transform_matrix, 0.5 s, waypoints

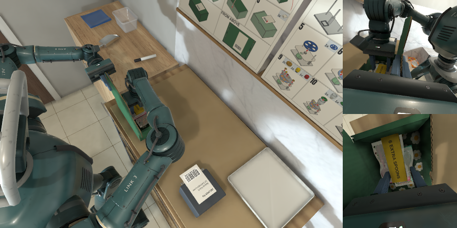R 425 156 66, -5 8 -100, 99 -10 -6, 54. L 364 240 178, -8 -99 -8, -100 9 -4, 2. Base. Camera 215 -308 815, 35 40 -85, 78 -63 2
right matrix: 0.100 0.994 -0.049 0.425 0.992 -0.096 0.079 0.156 0.074 -0.056 -0.996 0.066; gripper: 0.054
left matrix: -0.047 -0.995 -0.085 0.364 -0.075 0.088 -0.993 0.240 0.996 -0.041 -0.079 0.178; gripper: 0.002
base: 0.000 0.000 0.000

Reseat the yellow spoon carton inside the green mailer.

right matrix: 0.100 0.994 -0.048 0.425 0.992 -0.096 0.079 0.156 0.074 -0.055 -0.996 0.063; gripper: 0.051
left matrix: -0.050 -0.995 -0.083 0.364 -0.074 0.086 -0.993 0.240 0.996 -0.043 -0.078 0.178; gripper: 0.000
